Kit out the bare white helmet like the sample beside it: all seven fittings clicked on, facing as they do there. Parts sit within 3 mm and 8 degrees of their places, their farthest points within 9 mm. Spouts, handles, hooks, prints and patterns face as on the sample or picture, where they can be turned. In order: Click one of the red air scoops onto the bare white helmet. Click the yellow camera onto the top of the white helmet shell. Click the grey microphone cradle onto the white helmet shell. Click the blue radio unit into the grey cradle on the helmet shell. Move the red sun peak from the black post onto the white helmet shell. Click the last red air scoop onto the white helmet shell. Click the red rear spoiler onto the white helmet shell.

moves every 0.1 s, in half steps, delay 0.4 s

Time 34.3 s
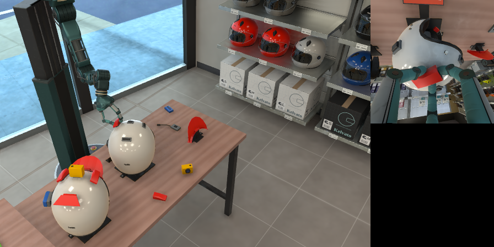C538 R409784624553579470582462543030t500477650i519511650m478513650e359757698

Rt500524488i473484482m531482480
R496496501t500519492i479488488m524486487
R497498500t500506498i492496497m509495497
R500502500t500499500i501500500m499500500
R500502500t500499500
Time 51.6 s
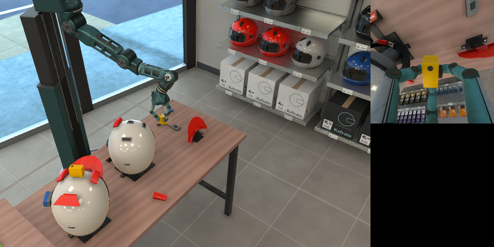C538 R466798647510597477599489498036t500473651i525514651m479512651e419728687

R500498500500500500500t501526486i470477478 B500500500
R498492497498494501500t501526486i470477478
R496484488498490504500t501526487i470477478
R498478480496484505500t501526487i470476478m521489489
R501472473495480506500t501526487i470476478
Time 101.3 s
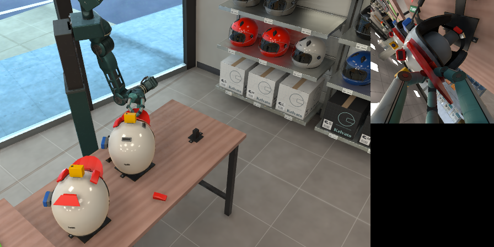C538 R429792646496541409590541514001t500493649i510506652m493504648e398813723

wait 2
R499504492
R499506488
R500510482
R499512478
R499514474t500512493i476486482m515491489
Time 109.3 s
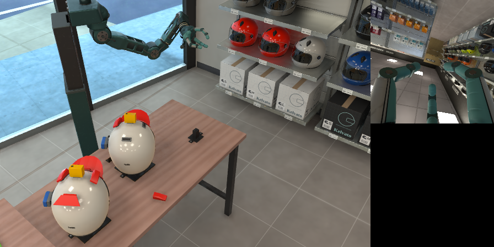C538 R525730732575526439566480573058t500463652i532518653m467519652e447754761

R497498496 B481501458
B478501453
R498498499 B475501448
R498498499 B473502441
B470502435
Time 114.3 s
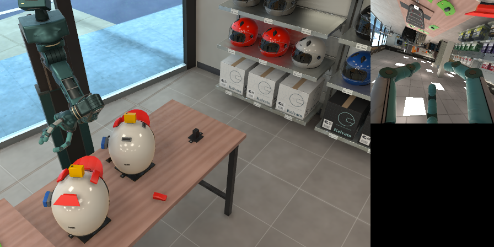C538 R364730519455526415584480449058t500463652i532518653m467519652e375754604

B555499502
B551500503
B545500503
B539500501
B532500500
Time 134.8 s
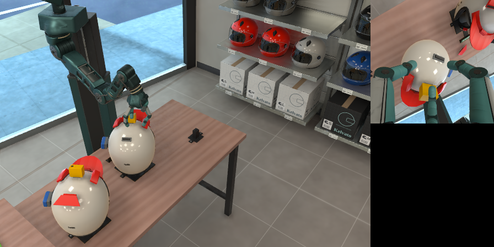C538 R433762593480597487403482517073t500454653i539522652m462522652e396749636

R401556491501502489500
R402558495501502489500
R402560498501502489500
R406562500501502492500
R406564500501502492500
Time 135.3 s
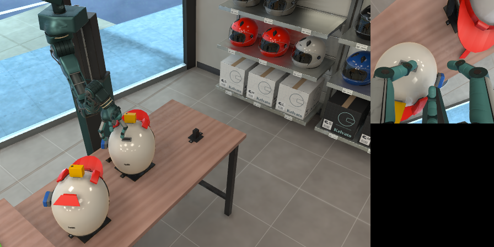C538 R407776586496599489402499522073t500454653i539522652m462522652e373767632

R408566499501502489500
R409568495501502489500
R414570484501502489500
R418572476503504490500
R423574466503504490500
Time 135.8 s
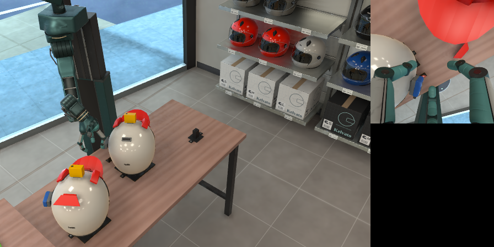C538 R381792585506599489403509524073t500454653i539522652m462522652e351782640

R427576458502504493500
R433576456503506495500
R438576460502506496500
R449572467503504498500
R460566478
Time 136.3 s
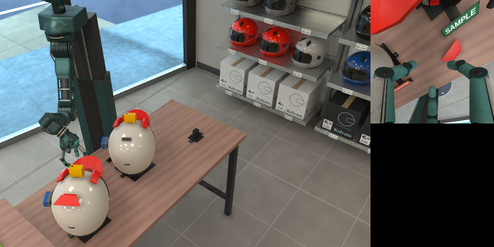C538 R359812579516598491405518527073t500455653i539522652m462522652e337787648

R475554487500502500500
R488542494
R496522498
hold
R500500500
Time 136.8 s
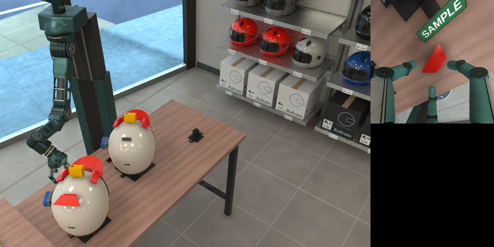C538 R345831571519598494407520531073t500455653i539522652m462522652e330785644

R500500500
R500502500
R500514500
R502528499501500502500
R503536500
R500536500
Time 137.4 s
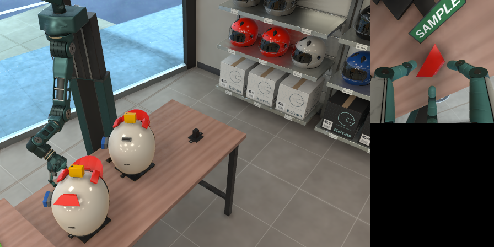C538 R344835570519598493407521531073t500455653i539522652m462522652e330785644

R500532500
R500522500
R500512500
hold
hold
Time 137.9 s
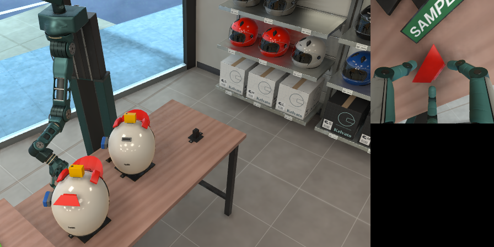C538 R344843570519598494407520531073t500455653i539522652m462522652e330785644

Rt500503499i498499500m502499500
Rt500506499i496498500m504497500
Rt500505500
Rt500504500i496498500m504497500
Rt500504500i496498500m504497500
Rt500504500i496498500m504498500
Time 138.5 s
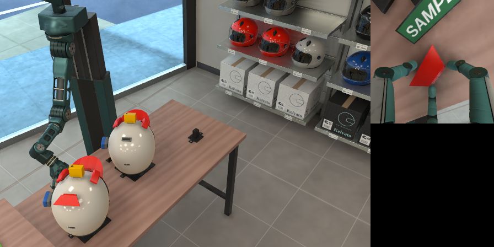C538 R344846570519598494407520531071t500456652i538522652m462522653e330784643

Rt500501500i499499500m502499500
Rt500504499i495497499m506497498
Rt500508498i491495498m510494497
Rt500509498i490494497m511494497
Rt500510498i490494497m511493497
Rt500511497i490494497
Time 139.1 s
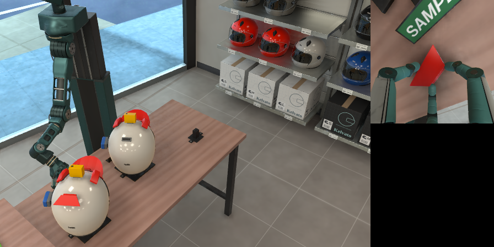C538 R344846570519598494407520531060t500462653i533519652m467519653e330784644

hold
Rm510494497
hold
R500498500
R500486500
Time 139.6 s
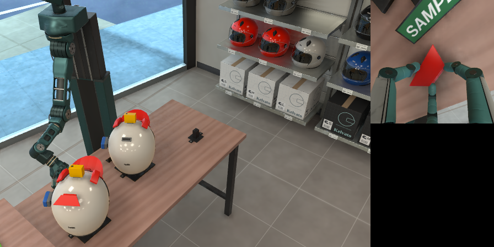C538 R344846570519598494407520531056t500463652i531518652m470518652e330784644

R500472500
R504460499493494501500
R508452501487488500500
R514448502481482502500t500510498i491494497m509493497
R518450504477478503500i492494497m509493497
R521454507474474503500i492493497m509493497
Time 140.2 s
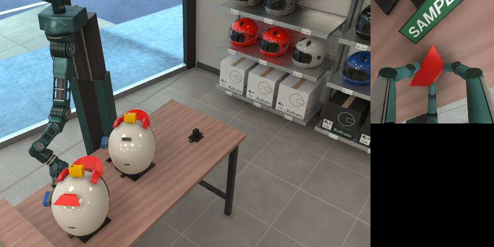C538 R344843570519598493407520531055t500463652i531518652m470518652e330785644

R522456508472474504500i492493497m509493497
R522456508472474504500i492493497m509493497
R523458513472474504500i492493497m509492497
R523460513472474504500i492493497m509492497
R524460514472474504500i492493497m509492497
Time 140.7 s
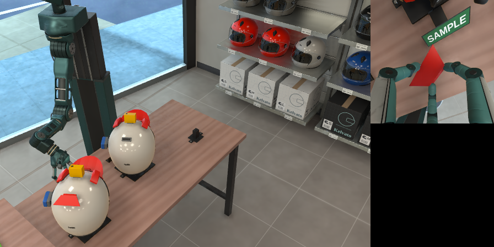C538 R348830570519596479403522511055t500463652i531518652m470518652e332787649

R524460514472474504500i492493497m509492497
R524460517474476505500i492493497m509492497
R524460517474476505500i492493497m509492497
R526460517472474507500i493493497m508492497
R526462517472474507500i493493498m508492497
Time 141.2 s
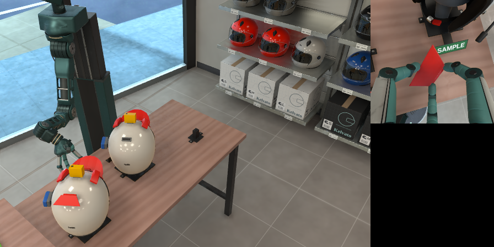C538 R354818573523588459403517482055t500463652i530518652m470518652e334790655

R525464516472474507500i493493498m508491497
R525464516472474507500i493493498m508491497
R526464517472476507500t500510497i493492497m508491497
R528464516472476507500i493492497m508491497
R527466515472476507500i493492497m508491497
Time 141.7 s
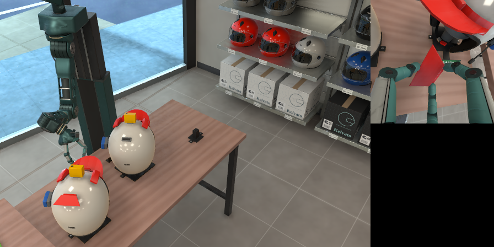C538 R361807577530577443410503457055t500463652i530518652m470518652e335792661

R527468512473474508500i493492497m508491497
R529470511473476508500i493492498m508491498
R529470508472476507500i493492498m508491498
R528472506473474508500i493492498m508491497
R528474503472474509500i493492498m508491497
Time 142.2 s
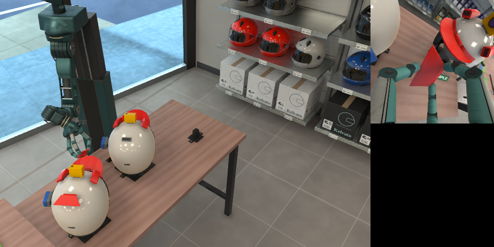C538 R369797581540562433423483439055t500463652i531518652m470518652e337793664

R531476501472476509500i493492498m508491497
R533478500473476508500i493492498m507491497
R530478497473476508500i493492498m507491497
R532480495473474508500i494492497m507491497
R533480494473474508500i494492497m507491497
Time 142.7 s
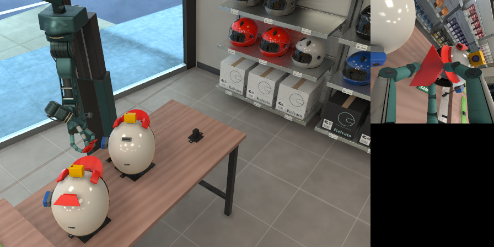C538 R377788583552548429441460430055t500463652i531518652m470518653e338793664

R532482493472476509500i494492497m507491497
R533484490472476509500i494492498m507491497
R533484490473474508500i494492498m507491497
R534486489475474510500i494492498m507491497
R533486487475474510500i494492498m507491497
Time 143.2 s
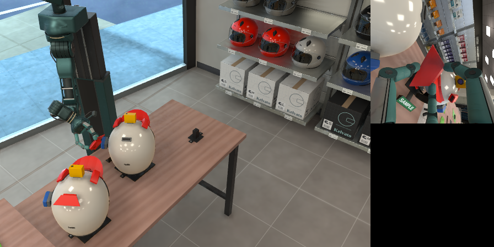C538 R386782582565535432462438431055t500463652i531518652m470518653e339792661

R531488488476474508500i494492498m507491497
R531488488476472508500i494492498m507491497
R531488488475472510500i494492498m507491497
R531488488475472510500i494492498m507491497
R529490488476474508500i494492498m507491497
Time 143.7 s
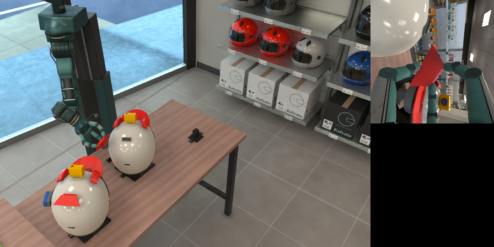C538 R396778580578525442483420443055t500463652i531518652m470518653e342790654

R527490486477472510500i494492498m506491497
R526492487477472510500i494492497m506491497
R526492487477472510500i494492497m506491497
R523492487477472510500i495492497m506491497
R522492486479470512500i495492498m506491497
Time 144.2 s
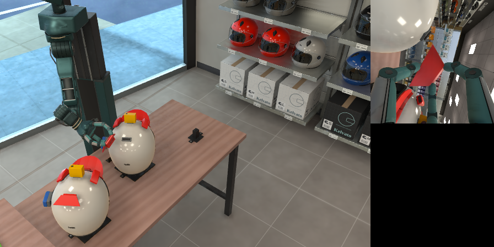C538 R405775577589520459503408461055t500463652i531518652m470518653e345786646

R520494487480470510500i495492498m506491497
R519494488480470510500i495491498m506491498
R516496488480470513500i495491498m506491498
R516496488480470513500i495491498m506491498
R517496489480470513500i495491498m507491497
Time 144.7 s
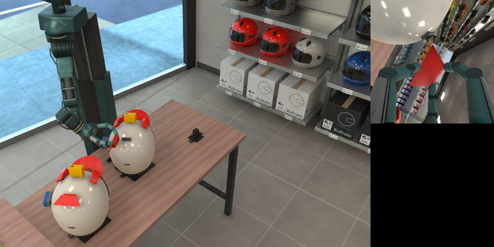C538 R411773574595523480520403484055t500463652i531518652m470518652e349779636

R517498492481470515500i495491498m507491497
R513498495484472515500i495491498m507491497
R515498496484472515500i495491498m506491498
R516498498481470515500i495491498m506491498
R514498499482470516500i495491498m506491497
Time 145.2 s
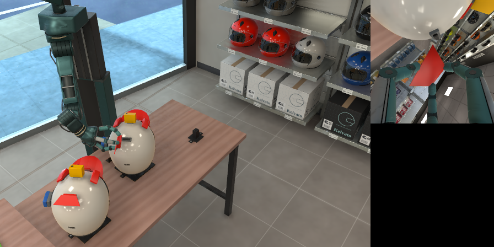C538 R416772571595532503532406510055t500463652i531518652m469518652e353770626

R514498502482470516500i495491498m507491497
R514498502482472516500i495491498m507491497
R514498505484472518500i495491498m506491498
R512498506484470518500i495491498m506491498
R512498506485470517500i495491498m506491497
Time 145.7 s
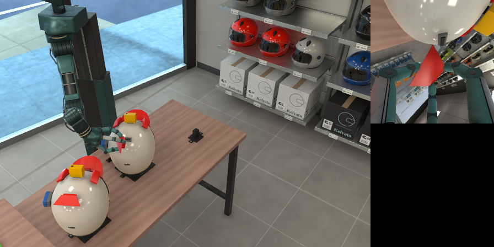C538 R420772571585547522538414535055t500463652i531518652m469518652e360760620

R511496504485470517500i495491498m507491497
R509494505485470520500i495491498m507491497
R508494507485470520500i495491498m506491497
R506494508486470518500i495491498m506491497
R506492508486470518500i495491498m506491497
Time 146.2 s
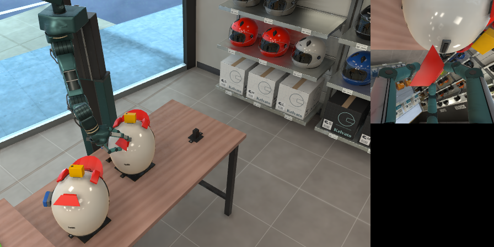C538 R423773572568564536538428558055t500463652i531518652m469518652e367752617

R505490509486470518500i495491498m506491498
R505490509488470520500i495491498m506491498
R502490509488470520500i495491498m506491498
R502490509489470519500i495491498m507491497
R501492512490472520500i495491498m507491497
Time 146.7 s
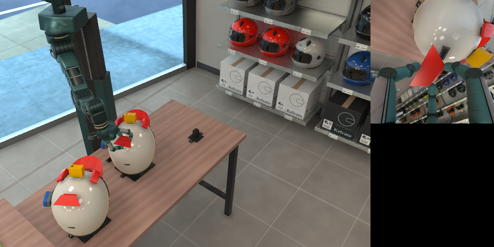C538 R424771574544579542530443576055t500463652i531518652m470518652e376743616

R501494512491476517500i495491498m507491497
R501498512491478515500i495491498m506491497
R500504513494484512500i495491498m506491497
R500510516496490508500i495491498m506491497
R500508510498494504500i495491498m506491498
